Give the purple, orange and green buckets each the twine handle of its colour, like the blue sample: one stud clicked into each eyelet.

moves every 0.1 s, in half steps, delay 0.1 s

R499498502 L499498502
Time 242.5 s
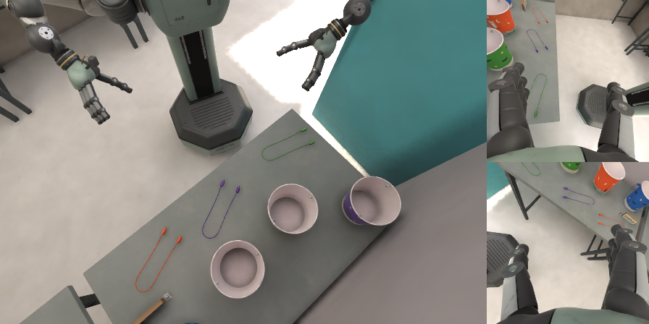C569 R399683367558570459476467409126t500425645i523574647m500574647r477574647e308647453 L542681398429557459445491583126t500576645i523426647m500426647r477426647e590664500

Li500498499r500498499
Li500490495r500490495
Li500486493r500486493
Li500480489r500480489
Li500485491r500485491
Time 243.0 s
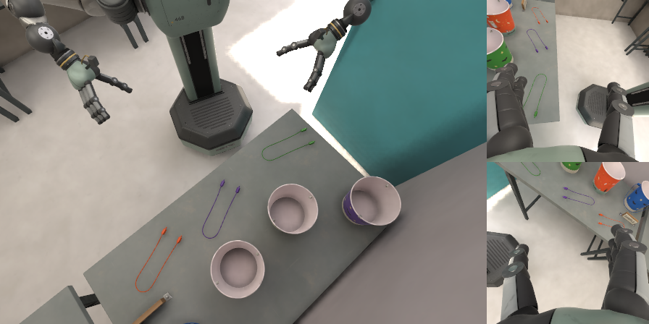C569 R399683367558571459476467409126t500425645i523574647m500574647r477574647e309647453 L542681398429557459445491583126t500576645i523412640m500426647r477412640e590664500

Li500487491r500487491
Li500491493r500491493
hold
hold
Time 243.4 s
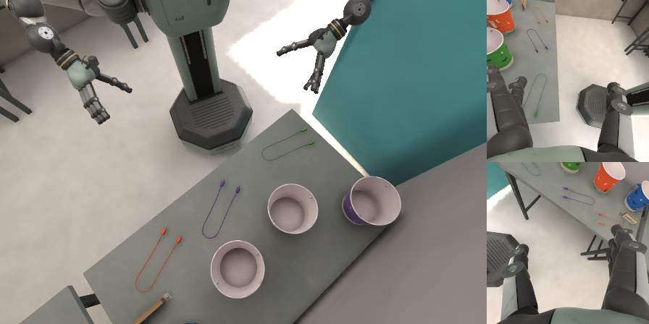C569 R399683367558571459476467409126t500425645i523574647m500574647r477574647e309647453 L542681398429557459445491583126t500576645i523398630m500426647r477398630e590664500

Ri500503499r500503499
Ri500511495r500511495
Ri500517491r500517491
Ri500519489r500519489
Ri500516489r500516489
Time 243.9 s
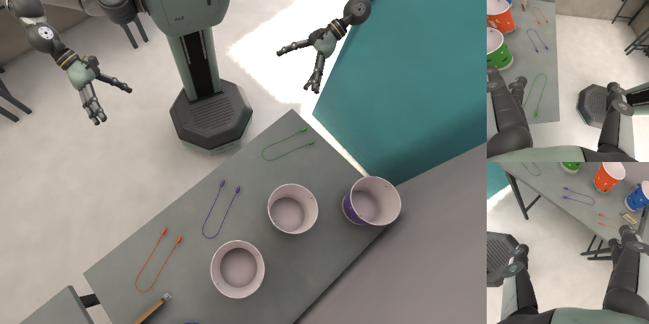C569 R399683367558571459476467409126t500425645i523589639m500574647r477589639e309647453 L542681398429557459445491583126t500576645i523398630m500426647r477398630e590664500

Ri500512491r500512491
Ri500508493r500508493
Ri500505496r500505496
hold
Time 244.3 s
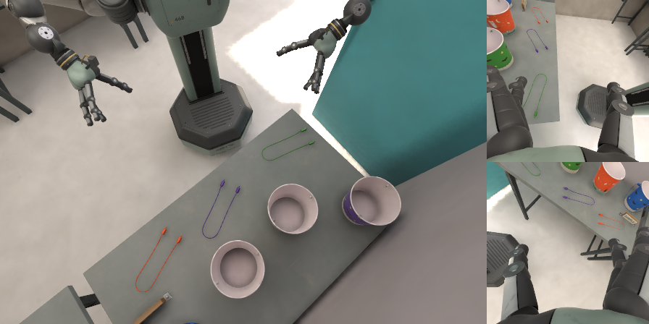C569 R399683367558571459476467409126t500424645i523601630m500574647r477601630e309647453 L542681398429557459445491583126t500576645i523398630m500426647r477398630e590664500

R499496502 L499496502
R499490502e501490498 L499490502e500490500
R499480502e500478500 L499478502e500480500
R499468502e499470497 L498468504e501470498
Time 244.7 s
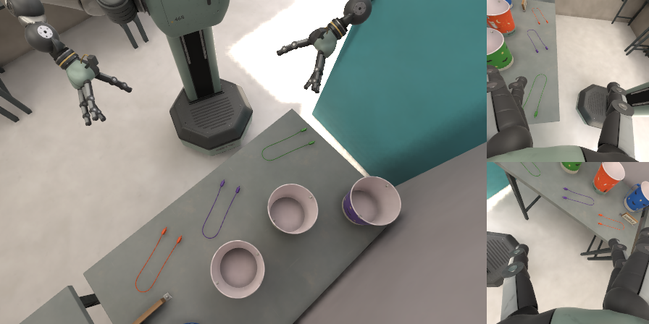C569 R399680367558571459476467409126t500424645i523603629m500574647r477603629e309645454 L542679398429557459445491583126t500576645i523398630m500426647r477398630e590662500

R498460504e499464497 L498460504e501464498
R499454502e499458497 L499454502e499458497
R499452502e500460496 L499450502e500458496
R499456502e500462496 L499456502e500462496
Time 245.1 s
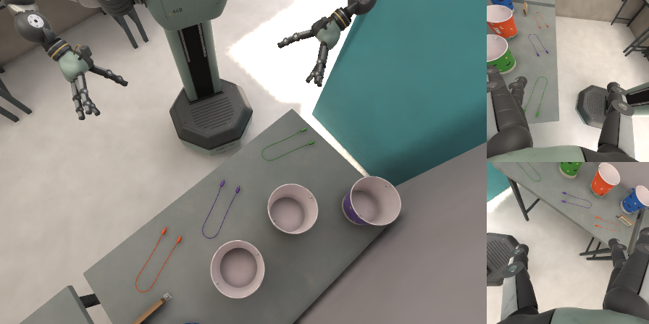C569 R399671367558571459476467409126t500424645i523603629m500574647r477603629e309636453 L542669398429557459445491583126t500576645i523398630m500426647r477398630e590653500

R499456502e499460497 L499456502e499460497
R499456502e499458497 L499456502e501458498
R499456502e501458498 L499456502e501458498
R499462502e501464498 L499462502e501464498
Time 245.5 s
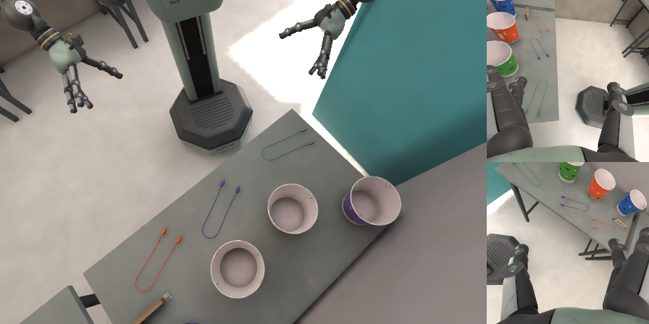C569 R399662367558570459476467409126t500424645i523603629m500574647r477603629e309628453 L542660398429557459445491583126t500576645i523398630m500426647r477398630e590644500

R499468502e499470497 L499468502e501470498
R499470502e499468497 L499470502e500470500
R499466502e498464499 L499466502e500464500
R498464504e500462500 L498462504e500462500
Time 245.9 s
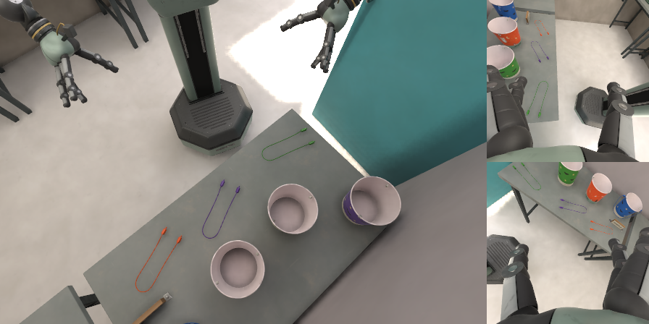C569 R399655367558571459476467409126t500424645i523603629m500574647r477603629e309620453 L542653398429557459445491583126t500576645i523398630m500426647r477398630e590637500

R498462504e501462498 L498460504e500462500
R499460502e499462497 L499462502e501464498
R499462502e500464496 L499462502e501464498
R499460502e499462497 L499458502e501462498
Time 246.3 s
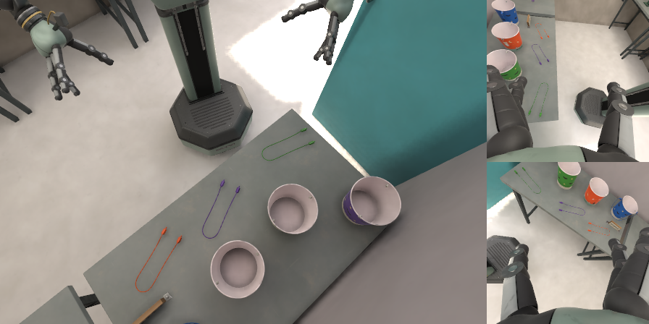C569 R399646367558571459476467409126t500424645i523603629m500574647r477603629e309612453 L542645398429557459445491583126t500576645i523398630m500426647r477398630e590629500

R499460502e501462498 L499460502e501462498
R499464502e501466498 L499466502e501466498
R498472504e499470497 L498470504e501472498
R498464504e499464497 L498464504e501466498
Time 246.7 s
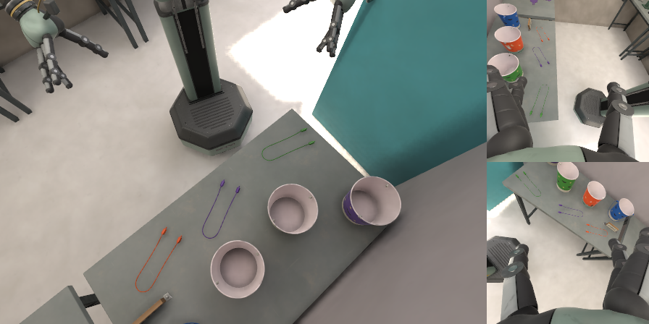C569 R399639367558571459476467409126t500424645i523603629m500574647r477603629e309605453 L542637398429557459445491583126t500576645i523398630m500426647r477398630e590621500

R499456502e499456497 L499456502e501456498
R499454502e501456498 L499454502e501454498
R499460502e501462498 L499460502e501462498
R499464502e499466497 L499466502e501468498
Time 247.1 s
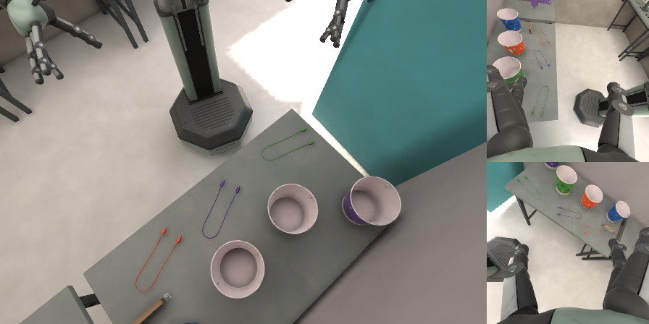C569 R399630367558571459476467409126t500424645i523603629m500574647r477603629e309596453 L541629398429557459445491583126t500576645i523398630m500426647r477398630e590612500

R499466502e499466497 L499466502e501466498
R499468502e498464499 L499468502e500466500
R498478504e500466500 L498476504e501468503
R498488504e500480500 L500486504
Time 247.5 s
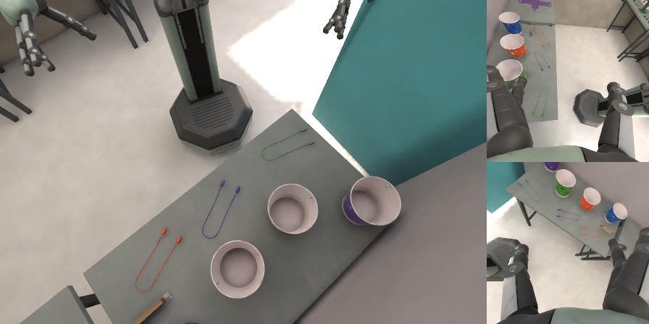C569 R399624367558571459476467409126t500424645i523603629m500574647r477603629e309588453 L541622398429557459445491583126t500576645i523398630m500426647r477398630e590605500

hold
hold
hold
hold
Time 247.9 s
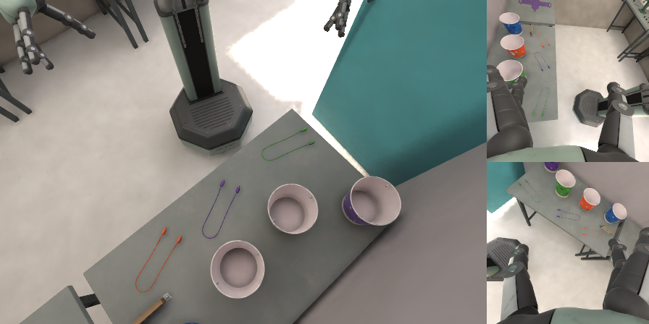C569 R399624367558571459476467409126t500424645i523603629m500574647r477603629e309588454 L542622398429557459445491583126t500576645i523398630m500426647r477398630e590605500

hold
B502498501
B507494504
B515488509
R498500495 L496500494 B523481515
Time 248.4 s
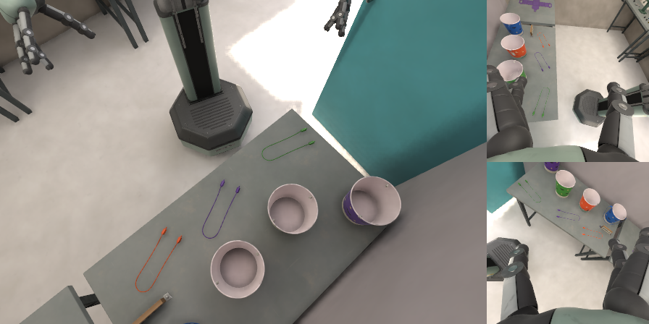C569 R400623366558570459477466409126t500424645i523603629m500574647r477603629e308588448 L542622398429557458444491583126t500576645i523398630m500426647r477398630e589605498

B530474519
B536469522
B542465526
B546462529
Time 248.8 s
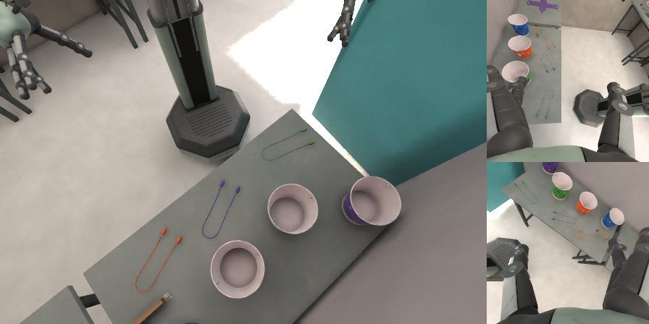C569 R402623345561570463482467407126t500424645i523603629m500574647r477603629e305588420 L542622386432557454439491579126t500576645i523398630m500426647r477398630e582605489

B549459531
B551458532
B553457533
B552457533
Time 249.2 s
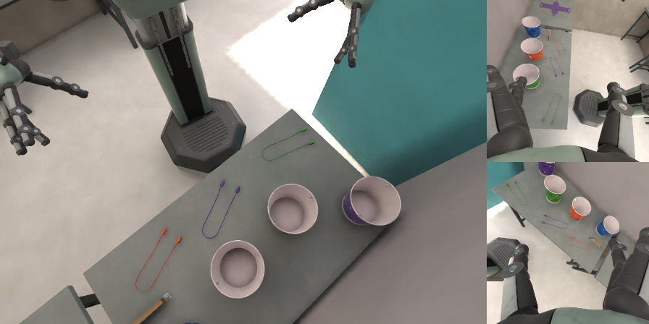C569 R408623314564570469491467406126t500424645i523603629m500574647r477603629e305588379 L544622368437557448432491573126t500576645i523398630m500426647r477398630e574605475

B551458532
B548461529
B543464527
B537468524
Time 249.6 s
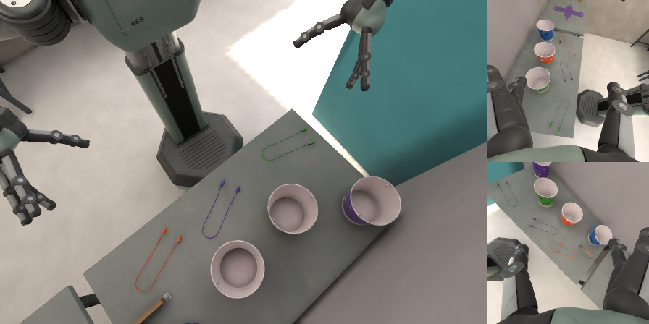C569 R417624284567571476500467406126t500424645i523603629m500574647r477603629e309588342 L547622351442557442426491566126t500576645i523398630m500426647r477398630e568605461

B532473520
B526479516
B518485512
B510491507
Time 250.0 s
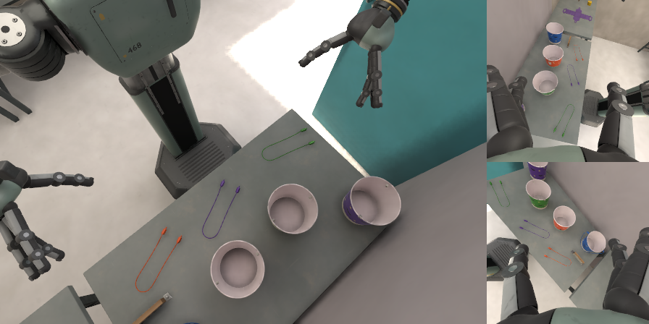C569 R424624267568571480506467406126t500424645i523603629m500574647r477603629e312588321 L550622341445557439422491562126t500576645i523398630m500426647r477398630e564605454

hold
hold
hold
hold
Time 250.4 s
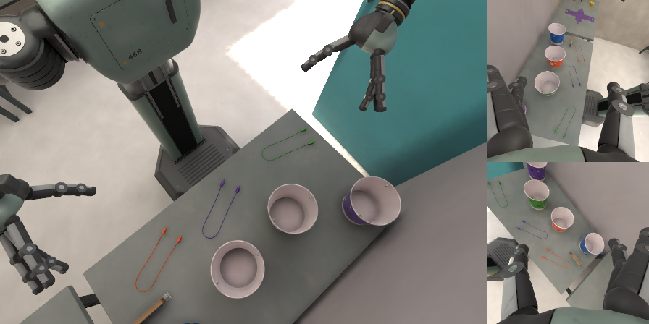C569 R425623266568570480506467406126t500424645i523603629m500574647r477603629e312588320 L551622341446557439421491561126t500576645i523398630m500426647r477398630e564605453

hold
hold
hold
hold
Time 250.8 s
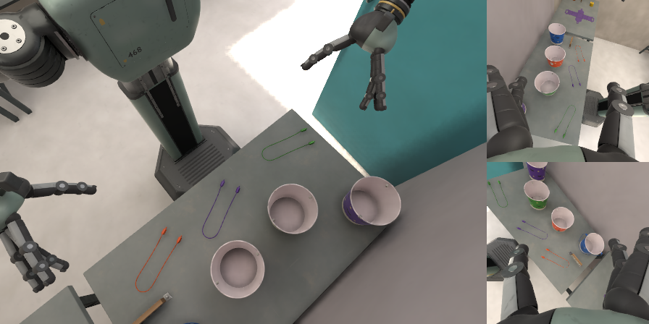C569 R426624265568571480506467406126t500424645i523603629m500574647r477603629e312588319 L551622340446557439421491561126t500576645i523398630m500426647r477398630e564605452

hold
hold
R506516511496490496500t500503500m500498500 L497514503499508499500t500497500m500503500
R515532516493480493500t500506500m500494500 L497528503496514496500t500494500m500506500
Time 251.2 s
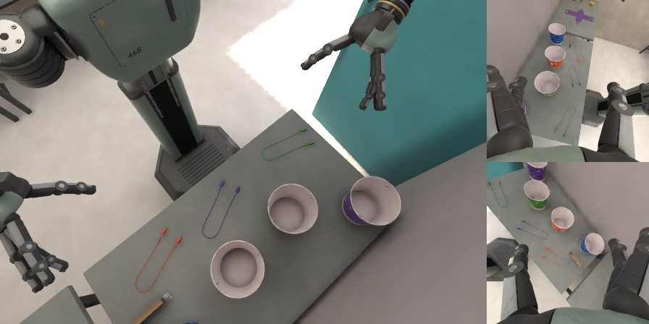C569 R426624266568570480507466406126t500425645i523603629m500574647r477603629e312588320 L551622341445557439422492562126t500575645i523398630m500426647r477398630e564605452

R513532515494480495500t500509500m500491500 L496526504496512496500t500491500m500509500
R508522512496486496500t500510500m500490500e498518496 L496514504497508497500t500490500m500510500
R503518511496490496500t500510500m500490500e500540489 L496512504498506496500t500490500m500510500
R502516510496490496500t500508500m500490500e503572476 L496512504498506496500t500492500m500510500
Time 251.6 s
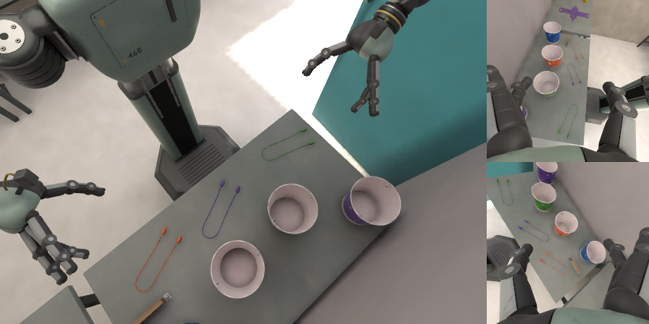C569 R429630269573567487518462409110t500435645i523603629m500562647r477603629e311593319 L550627341442557442427495568110t500565645i523398630m500438647r477398630e565606452

R505516510497488497500t500506499m500489499e507586463 L494512503499506499500t500494500m500511500
R507516510496488499500t500506499m500489499e513576465 L496514502499506499500t500494500m500511500
R509518511496490499500t500506500m500489500e512562473 L497514503497506497500t500494499m500511499
R511524515494486495500t500507500m500489496e511566485 L497518506496508496500t500493499m500511494
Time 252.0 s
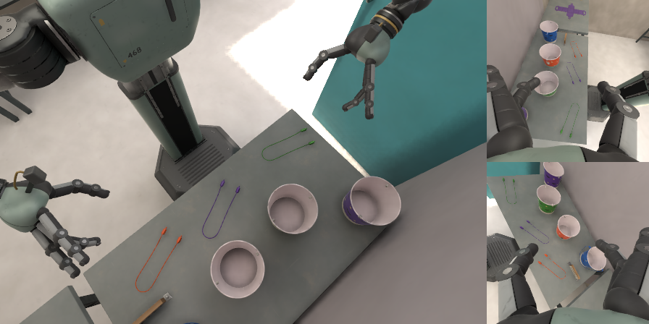C569 R430634271576565491524459412089t500443645i523603629m500549646r477603629e313610313 L550631341440557444430497572089t500557646i523398630m500450647r477398630e565607451

R517536523491478492500t500508500m500489491e510566495 L496526507494510495500t500492499m500511490
R518544528488472489500t500509500m500489487e506542503 L495532509494510492500t500492500m500511487
R520550529488472489500t500509497m500490488e499516510 L493536507494512492500t500491497m500510489
R527568536485466484500t500509494m500491493e498504509 L492550509488514489500t500491494m500510494
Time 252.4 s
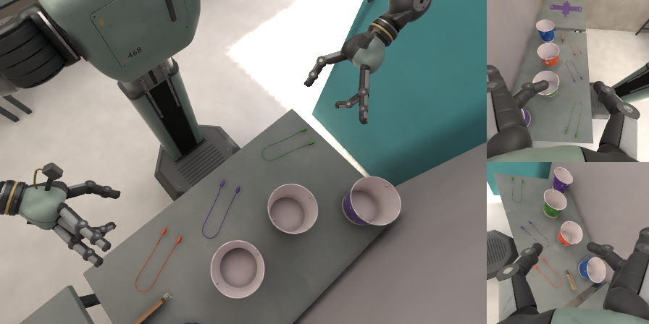C569 R434642276581559500536451421065t500451645i523603629m500534636r477603629e314619314 L549637343439558446436503576065t500549645i523398630m500466635r477398630e564608452

R539590546479458475500t500509491m500490497e500504503 L491572513482516484500t500491490m500510497
R543602553473458470500t500509488m500490499e504506493 L489586517479514481500t500491488m500510499
R546606556473466467500t500509489e511494470 L487592518476510478500t500490489m500506500
R542600555473478470500t500509492m500495499e520472445 L487588518476504478500t500490493m500505500
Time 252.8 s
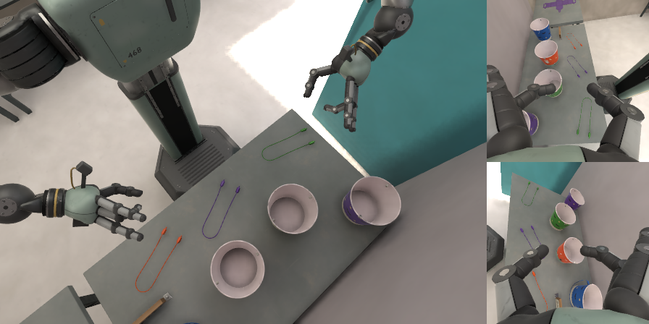C569 R443661286588544517545432443041t500464635i523603629m500523631r477603629e315619312 L547653345440558445446521581041t500536634i523398630m500478631r477398630e562611458

R539596552473490473500t500508496m500495500e533458419 L488582516479498478500t500492497m500505500
R533584547476498478500t500507499e555454393 L489570515484494479500t500493500
R530576541480506487500t500506500e578466379 L489564515486490482500t500494501
R527566538483510492500t500506501e594494386 L491556510489488482500t500494500
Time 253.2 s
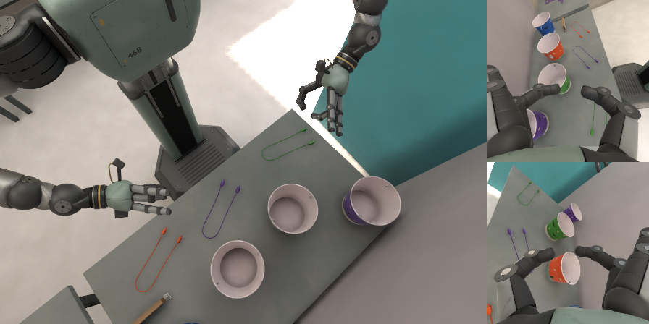C569 R452680296594531517535416459027t500473628i523603629m500517631r477603629e326611291 L545670348450558436450541576026t500527629i523398630m500483631r477398630e557611467

R527564538483514495500 L491556510492488482500t500495500
R535572545480522504500t500505500 L488566513495484479500t500495500
R542582552478530515500t500505500 L485578516496476475500t500498500
R545592555482532532500t500501499m500497499e633632465 L485586516500470470500t500497498i500501500m500507497r500501500
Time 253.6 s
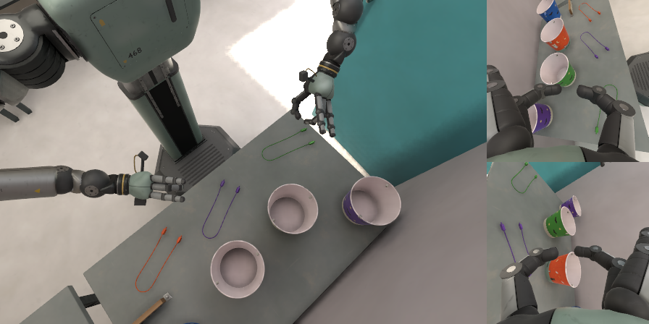C569 R459696304595532500531411468021t500478629i523603629m500517631r477603629e353624271 L543684350466561428449552568020t500521629i523398630m500483631r477398630e554610472

R545600555486534547500t500505497i500496504m500490495r500496504e629642496 L484588518509466467500t500499499i500499499m500499500r500499499
R539588546492528553500t500500499i500500501m500500499r500500501e619614509 L485576513514470472500t500498500i500497498m500499501r500497498
R531572534499518548500t500501500m500503501e598566506 L488560510516476479500m500497501
R526560522503510544500t500500501e582526496 L489550506516480482500i500498498r500498498
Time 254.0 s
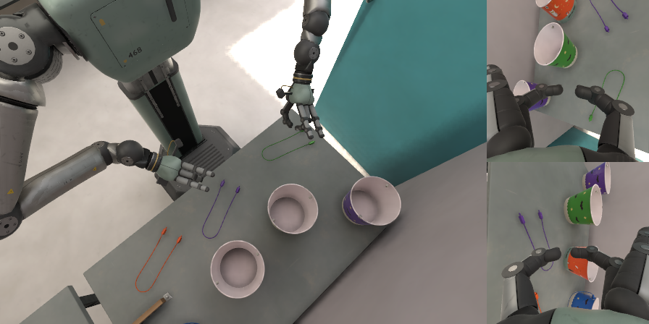C569 R468717315577560479552422466014t500481628i523602630m500513628r477602630e377647271 L541702353496570428446559560017t500519629i523399631m500484630r477399631e554616470

R523556519503508541500i500501499r500501499 L490546505515482484500
R519542515503506532500 L492534503512486487500
R512528508504502522500i500502498r500502498 L494520503510492493500
R505522507504500520500e490504505 L494514503507494495500
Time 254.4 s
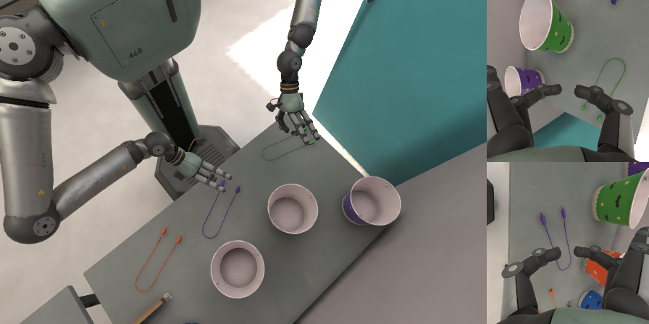C569 R473728318557579477569439462017t500481629i523601631m500516630r477601631e387648270 L540711354511576436445558560017t500519629i523397629m500483630r477397629e556622466

R503524508505500518500e488522516 L496514502507494495500
R505524507505498518500e488540527 L496516502508494494500
R505526507506498520500e495554538 L496516502508494494500
R503526506506500520500 L496516502507494495500
